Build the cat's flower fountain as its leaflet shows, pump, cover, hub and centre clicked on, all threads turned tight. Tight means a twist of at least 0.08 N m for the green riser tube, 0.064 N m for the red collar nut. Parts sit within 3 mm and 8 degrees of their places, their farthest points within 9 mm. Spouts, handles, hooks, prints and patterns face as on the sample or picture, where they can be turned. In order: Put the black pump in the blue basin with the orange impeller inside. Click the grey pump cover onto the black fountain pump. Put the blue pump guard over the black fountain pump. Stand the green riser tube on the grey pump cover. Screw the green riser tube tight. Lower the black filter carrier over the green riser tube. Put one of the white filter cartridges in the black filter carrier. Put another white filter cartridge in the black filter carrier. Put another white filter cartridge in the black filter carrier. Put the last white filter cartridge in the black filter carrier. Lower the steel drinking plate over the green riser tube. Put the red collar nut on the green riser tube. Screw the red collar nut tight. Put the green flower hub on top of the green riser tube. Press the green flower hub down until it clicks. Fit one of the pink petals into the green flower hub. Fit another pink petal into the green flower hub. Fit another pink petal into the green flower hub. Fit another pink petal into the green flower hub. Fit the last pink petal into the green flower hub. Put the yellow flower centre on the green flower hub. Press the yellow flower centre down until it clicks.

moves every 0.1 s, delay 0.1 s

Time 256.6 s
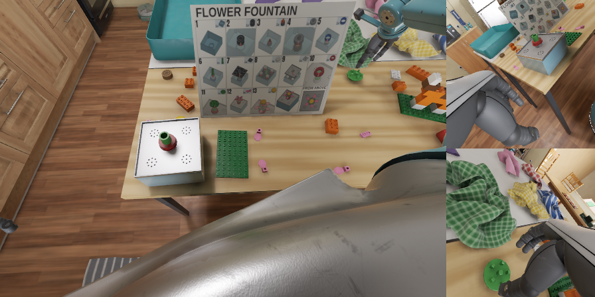C562 R630605396501600500585499553066t515506624i524587625m507587626e613534313 L407581252518598493471498404028t515483624i515423626m507457574e393507167

R499507500
hold
hold
R500508500
R500517499500499500500
R500522499
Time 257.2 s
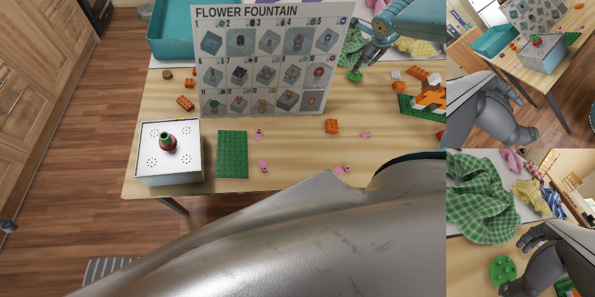C562 R630609396501600500585499553066t515506624i524587625m507587626e612535314 L407581252518598493471498404028t515483624i515423626m507457574e393507167

R500521500
R500513500
hold
hold
hold
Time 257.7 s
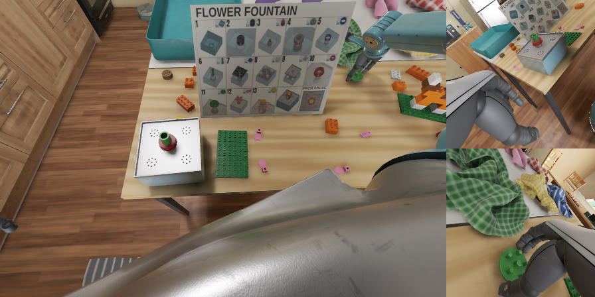C562 R630616396501600501584499554066t515506624i524587625m507587626e611537316 L407581252518598493471498404028t515483624i515423626m507457574e393507167

R500501501t500505500i500495500m500495500
hold
R500501500t500505500i500495500m500495500
Rt500505500i500495500m500495500
Ri500495500m500494500
Rt500499500i500495500
Rt500503500i499499500m500499499
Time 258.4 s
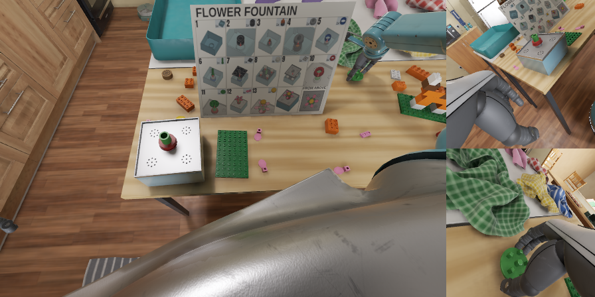C562 R630616396501600501584499554053t515511624i524579626m507580626e610537316 L407581252518598493471498404028t515483624i515423626m507457574e393507167

R500498500t501510500i499498500m500498499
R500490500t501516498i499496499m500496498
R500481500m500495499
R499476500t500514498i500493499m500492499
R500476500
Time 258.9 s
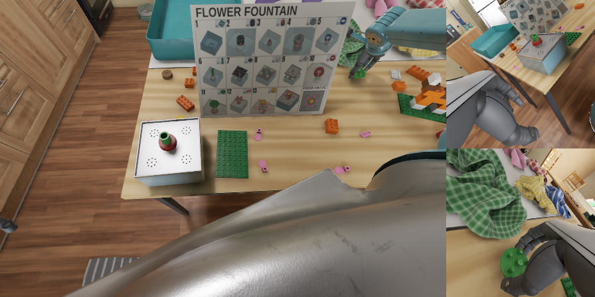C562 R630611396501600501584499554051t515514624i524580625m507581625e613535314 L407581252518598493471498404028t515483624i515423626m507457574e393507167

R500485500
Ri499492499
hold
hold
hold
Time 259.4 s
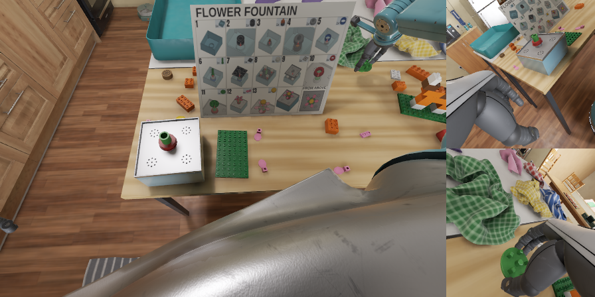C562 R630606396501600501584499554051t515514624i524579625m507580626e613534313 L407581252518598493471498404028t515483624i515423626m507457574e393507167

R500486500
R500471500
R500458500
R499451499
R493453497500498500500
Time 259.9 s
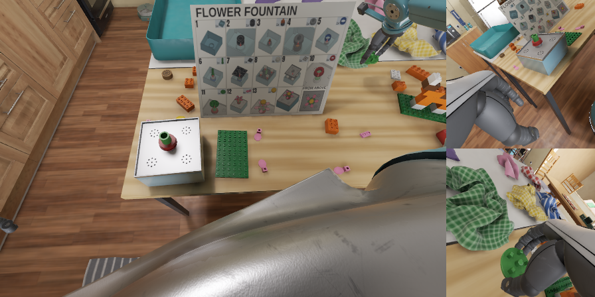C562 R630593396501600501584498554051t515513624i524579625m507580626e616532310 L407581252518598493471498404028t515483624i515423626m507457574e393507167

R486458493500496500500
R477460489500493500500
R471459485499491500500
R468458484499490500500
R467458484500490500500
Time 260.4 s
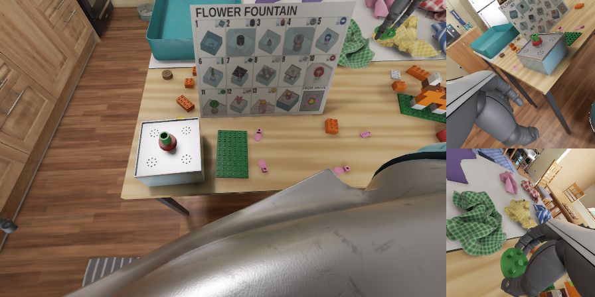C562 R619570391501600501578498563051t515513624i524579625m507580626e620530304 L407581252518598493471498404028t515483624i515423626m507457574e393507167

R467458484500490500500
R467458483499490500500
R466462483499490500500
R465468484499489500500
R463479483499489500500
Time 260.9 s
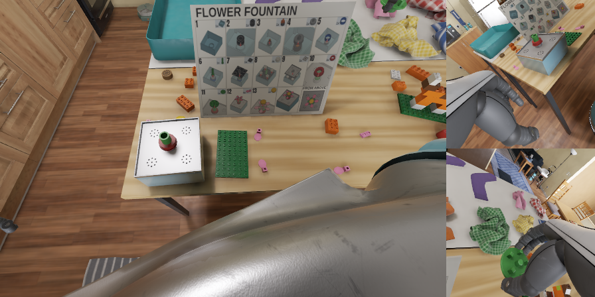C562 R602549382502600502565498576051t515513624i524579625m507580626e620527304 L407581252518598493471498404028t515483624i515423626m507457574e393507167

R460489481499488501500
R456496478499486501500
R452501476500485500500e499495500
R450507475500485500500e497495502
R450510475499485501500e495495504
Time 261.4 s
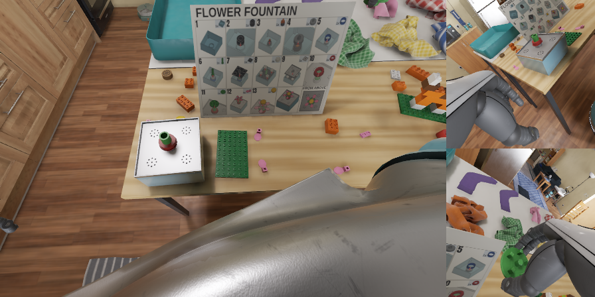C562 R579546371502600502545497589051t515513624i524579625m507580626e619526305 L407582252518598493471498404028t515483624i515423626m507457574e393508167

R451513476499485501500e494496507
R451512476499485501500e492491508
R451512475499485500500e489489512
R451512475500485500500t502513498m499492498
R450513476500485501500
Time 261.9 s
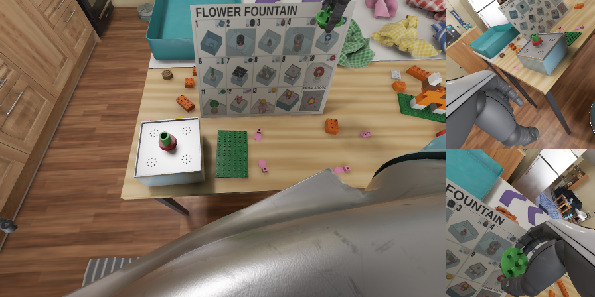C562 R553551358502600502519498598051t515513624i524579625m507580626e615521310 L407581252518598493471498404028t515483624i515423626m507457574e393507167

R451513476499485501500
R451512476499485501500
R451512476500484500500e473484520
R451512476500484500500
R451512475499485501500t500514499i499494500m500493499
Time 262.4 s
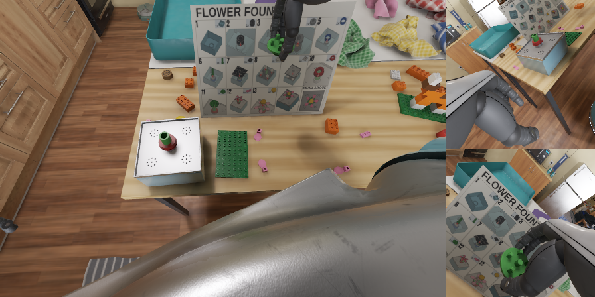C562 R527558345501600502490498600051t516513624i524579625m506579625e601514321 L407581252518598493471498404028t515483624i515423626m507457574e393507167

R451512475499485501500
R452512476500485500500
R451512476500485500500e456491518
R451512475500485501500e453494515
R451512475500485501500e452496512
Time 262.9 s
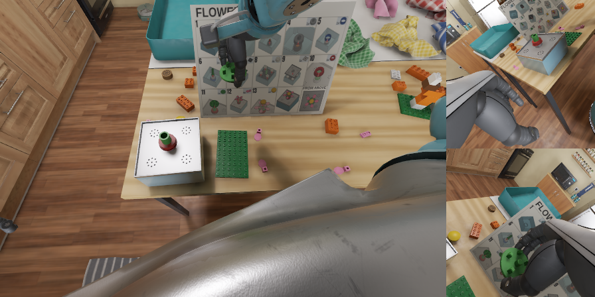C562 R501564332501600502464499593051t516513624i524579626m506580625e577509331 L407581252518598493471498404028t515483624i515423626m507457574e393507167

R451512476499485501500e452498509
R452512476500485500500
R453512476500485500500t499514498i500493499
R455513477500486501500
R461515481500488501500
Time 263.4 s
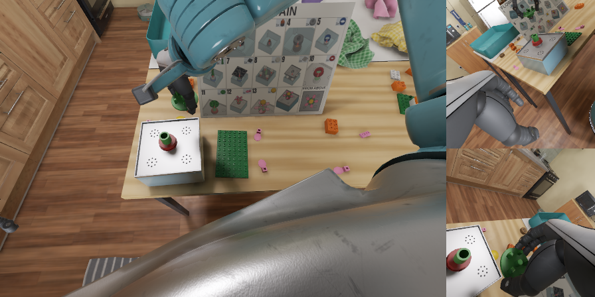C562 R476571319501600502440499580051t515513624i524579625m506580625e552511334 L407581252518598493471498404028t515483624i515423626m507457574e393507167

R474521487500492501500
R487524494500496501500e485512501
R496517498500498500500
R500506500500499500500
hold
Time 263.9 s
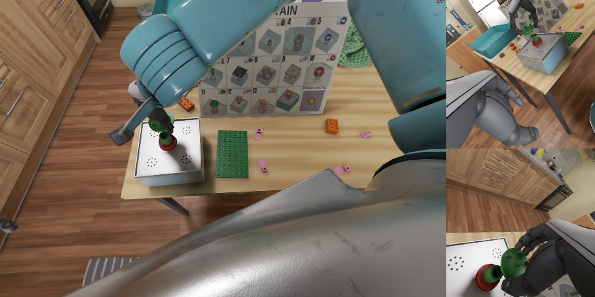C562 R466580314500600502432499573051t514513624i524578625m506580625e543515334 L407581252518598493471498404028t515483624i515423626m507457574e394507166

R500500500
hold
R500501498
R501501495
R501502494
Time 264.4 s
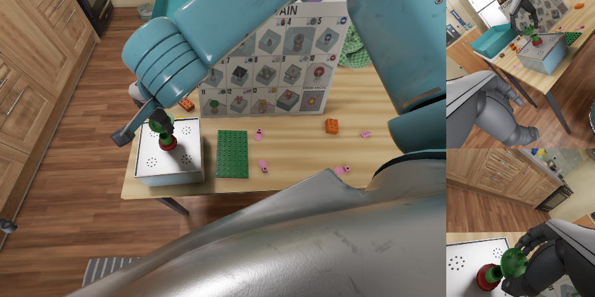C562 R466580314500600502432499573051t514513624i524578625m506580625e543515334 L407581252518598493471498404028t515483624i515423626m507457574e393507166

R500502494500501501500
R500502495
R500501495
R501501495
R501502494t502514498i499494499
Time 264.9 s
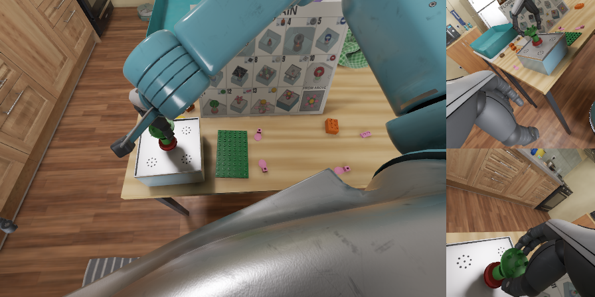C562 R466581311499600502433498574051t514513624i524578625m506580625e541516334 L407581252518598493471498404028t515483624i515423626m507457574e393507167

R500502494
R499502497498500498500
R498501501496500496500
R498501503494500495500
R498500503494500495500
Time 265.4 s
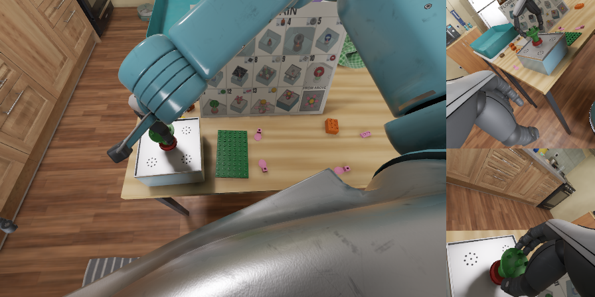C562 R466582309502600498433503574051t515513624i524579625m506580625e540516334 L407581252518598493471498404028t515483624i515423626m507457574e393507166

R498502502
R499504500499500499500
hold
R501501499
R502501499
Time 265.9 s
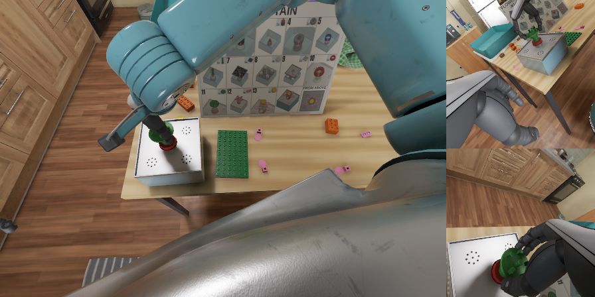C562 R466583309506600494433509574051t515513624i524579625m506580625e540517334 L407581252518598493471498404028t515483624i515423626m507457574e393507166

R502501498
R501501498502500501500
R501500498504500504500
R502500499505500505500
R502500499505500505500e500497499
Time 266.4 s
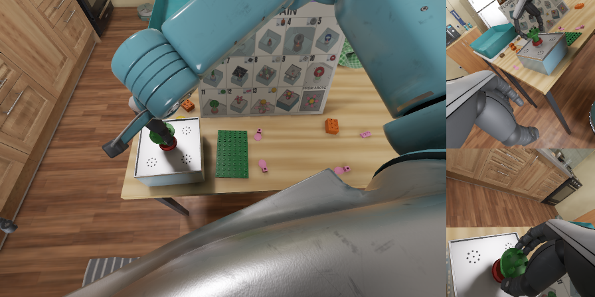C562 R467583309503600497433504574051t515513624i524579625m506580625e540517334 L407581252518598493471498404028t515483624i515423626m507457574e394507166

R500502499504500503500
R500503499
R500505500t500514499m501493499
R500505500
hold
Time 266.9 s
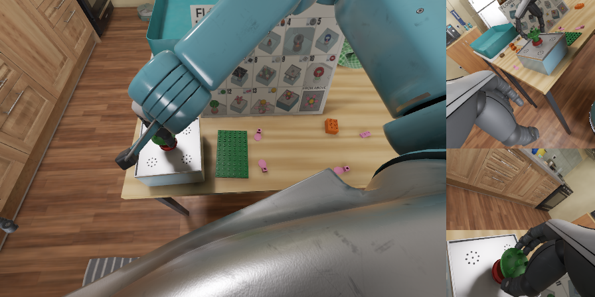C562 R467585309499600502433498574051t515513624i524579625m506580626e539518334 L407581252518598493471498404028t515483624i515423626m507457574e393507167

hold
hold
Rt500508499i499496500m500495499
R500499500t500501500i500499500m500499500
Rt500499500i500501500m500501500
R500498500t500499500i500502500m500502500
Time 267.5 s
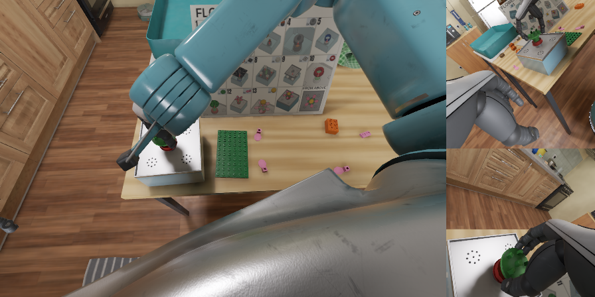C562 R466585309499600502433498574053t514512624i524580625m507581626e539518334 L407581252518598493471498404028t515483624i515423626m507457574e393507167

R500490500499500500500t500498500i500502500m500502500
R499483502499500499500t500498500i500503500m500503500
R494485508499500499500t500495500i500505500m500505500
R488492514t501497500m500504500
R485497518
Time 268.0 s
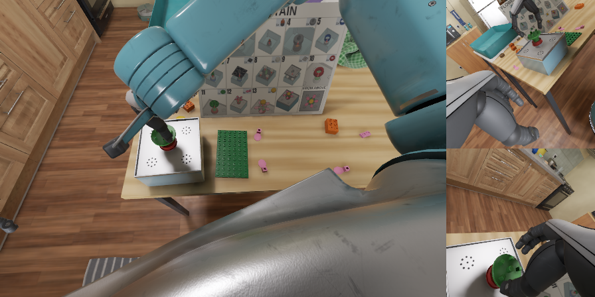C562 R464580312500600500433500574063t514508624i524585625m507586626e540515334 L407581252518598493471498404028t515483624i515423626m507457574e393507167

R486499517
R491500511
hold
hold
hold
R500502500
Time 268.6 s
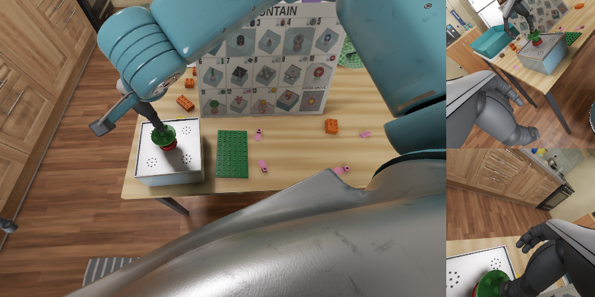C562 R460579316500600500433500574064t515508624i524586625m507587626e540516334 L407581252518598493471498404028t515483624i515423626m507457574e393507167

R500504500
R500506499e499500500
R500507499
R500509500
R501511500
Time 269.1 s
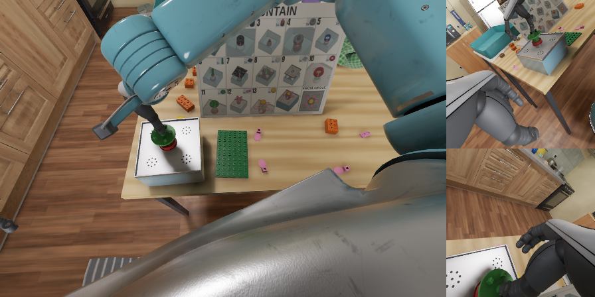C562 R460581317500600500433500574065t514506624i524586625m507587626e539517334 L407581252518598493471498404028t515483624i515423626m507457574e393508167

hold
hold
R501509500t502502501
hold
R501508500
R501502501t503502501
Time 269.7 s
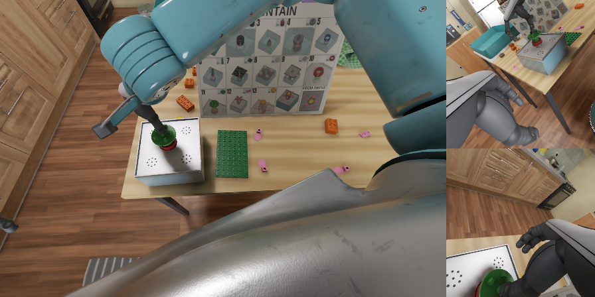C562 R460581316501600499433501574064t514507624i524586625m507587626e539517334 L407581252518598493471498404028t515483624i515423626m507457574e393508167

R501496501
R500495501
R500496500
Rt499500500
hold
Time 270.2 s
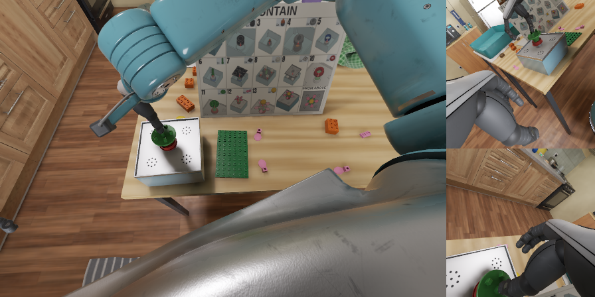C562 R460580316500600500433500574063t516508625i524586625m507587626e540516334 L407581252518598493471498404028t515483624i515423626m507457574e393507167

Rt499499499
R500495500
R500491500
R500488500
R500489500
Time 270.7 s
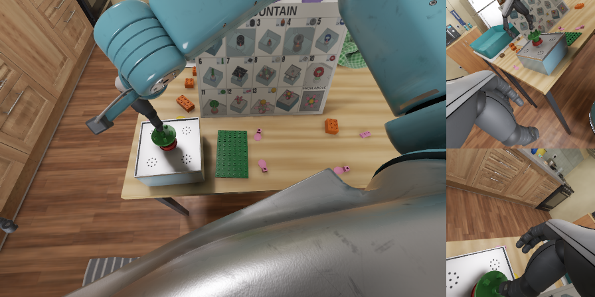C562 R460577316500600500433500574064t515508624i524586625m507587626e540514334 L407581252518598493471498404028t515483624i515423626m507457574e393507167

R500493500
hold
R500500500
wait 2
Rt500498501i499503501m499495498
Rt499492501i496510501m498480489
Rt500485500i494515499m498462470
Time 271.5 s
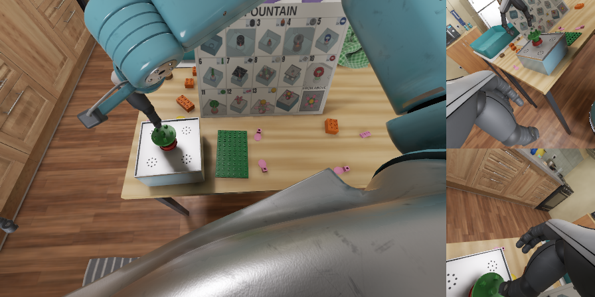C562 R460575316500600500433500574065t515506624i524588626m507584625e540514333 L407581252518598493471498404028t515483624i515423626m507457574e393507167

Rt500484499i493515498m500464455
Rt501488498i495510498m501479461
Rm501494478
Rt500498499m501499492
hold
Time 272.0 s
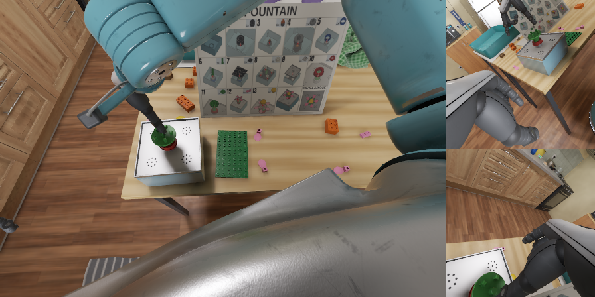C562 R460575316500600500433500574071t516488623i516605624m506544576e540514333 L407581252518598493471498404028t515483624i515423626m507457574e393507167

hold
hold
hold
R507503502500499500500t500511502i499494501
R514506503500497500500t500517502i499488501e516502504
R522509505499495500500t500517501i500488500e525503505
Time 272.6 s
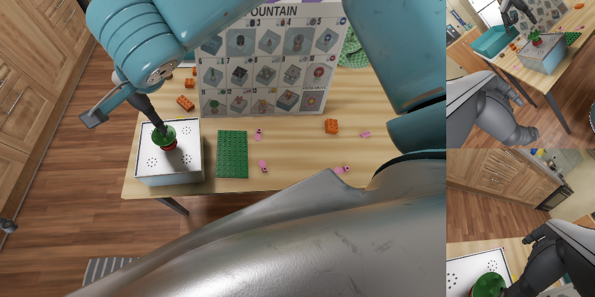C562 R462576317500600501432500573064t515493624i515600626m506544574e544514334 L407581252518598493471498404028t515483624i515423626m507457574e393507167

R526510506499494500500t500512500i500493499e532506506
R530512507500493500500t500511500i500492499e536509505
R532513508500493500500t500513500i500489500e539509503
R533514508500492500500t500514500i500487500e543508501
R534514507500492500500i500488500
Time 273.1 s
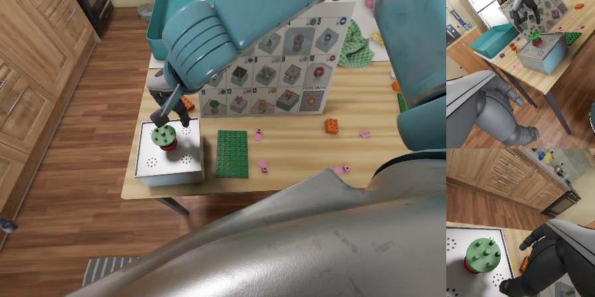C562 R477582320500600500424500565034t515515625i515583625m506544574e563518336 L407581252518598493471498404028t515483624i515423626m507457574e393507167

R534513507500492500500t500509500i500488500
R533513508500493499500t500508500i500488500
R533514508500493499500t500501499i500497499
R533514507500492500500t500499500i500499500
R533513508500492500500t500499500i500499500
